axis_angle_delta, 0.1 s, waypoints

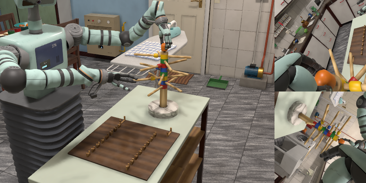R 553 -24 1124, 93 19 -31, -20 98 0, 81, tips 12 -10 103, 18 88 105, 3 90 105. L 562 324 1198, 1 -2 -100, -82 58 -2, 23, tips 13 -22 104, 18 -58 105, 4 -56 104. Base. Camera 1142 -1078 1657, -42 80 -42, 89 46 -2

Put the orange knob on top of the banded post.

right position: 0.1 0.0 0.0; rotation: -0.30 -0.82 0.49 0.1; thumb: 0.0 0.0 0.0; index: 0.0 0.2 0.0; middle: 0.0 0.0 0.0
left position: 0.1 -0.1 -0.4; rotation: 0.98 -0.19 -0.08 0.4; gripper: 0.8; thumb: 0.6 -3.4 -1.6; index: -0.1 2.8 -1.1; middle: 0.1 1.1 -0.5
base: 0.0 0.1 0.0
